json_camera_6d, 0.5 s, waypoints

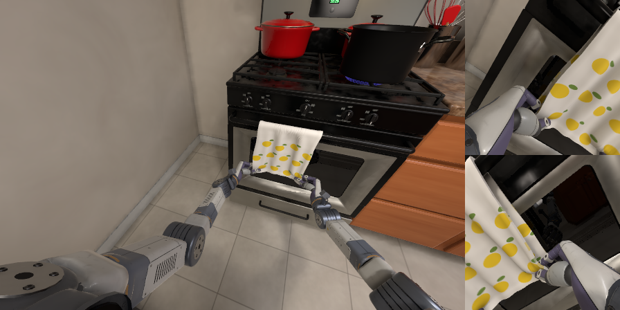R 310 111 837, -63 -32 71, 74 -53 42, 0, tips 16 42 126, 23 54 127, 5 50 125, -12 47 122, -27 49 110. L 125 68 885, 96 4 29, 17 74 -65, 0, tips 16 -37 125, 22 -51 126, 3 -46 125, -12 -47 122, -28 -49 110. Base. Head 19 41. Camera 1161, 0 -76 -65
{"right": {"position": [0.310, 0.111, 0.837], "rotation": [-0.243, -0.788, -0.565, 0.741, -0.527, 0.415], "gripper": 0.000, "thumb": [0.016, 0.042, 0.126], "index": [0.023, 0.054, 0.127], "middle": [0.005, 0.050, 0.125], "ring": [-0.012, 0.047, 0.122], "little": [-0.027, 0.049, 0.110]}, "left": {"position": [0.125, 0.068, 0.885], "rotation": [0.240, -0.673, -0.700, 0.168, 0.739, -0.653], "gripper": 0.000, "thumb": [0.016, -0.037, 0.125], "index": [0.022, -0.051, 0.126], "middle": [0.003, -0.046, 0.125], "ring": [-0.012, -0.047, 0.122], "little": [-0.028, -0.049, 0.110]}, "base": [0.000, 0.000, 0.000], "head": [0.337, 0.714]}

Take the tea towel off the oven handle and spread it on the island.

{"right": {"position": [0.298, 0.119, 0.799], "rotation": [-0.209, -0.846, -0.491, 0.745, -0.463, 0.480], "gripper": 0.000, "thumb": [0.020, 0.077, 0.107], "index": [0.019, 0.032, 0.117], "middle": [0.005, 0.041, 0.121], "ring": [-0.012, 0.047, 0.122], "little": [-0.027, 0.050, 0.110]}, "left": {"position": [0.112, 0.075, 0.849], "rotation": [0.279, -0.732, -0.621, 0.165, 0.674, -0.720], "gripper": 0.000, "thumb": [0.019, -0.072, 0.108], "index": [0.018, -0.030, 0.116], "middle": [0.004, -0.038, 0.120], "ring": [-0.012, -0.047, 0.122], "little": [-0.028, -0.050, 0.110]}, "base": [0.000, 0.000, 0.000], "head": [0.337, 0.714]}
